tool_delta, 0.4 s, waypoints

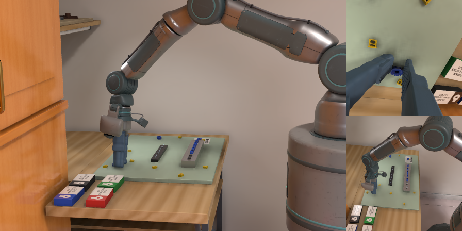R -175 512 1720, -5 98 -18, -13 -19 -97, 22. Base. Camera 536, 0 21 98, 100 1 0

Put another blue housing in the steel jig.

R500501496500500500497
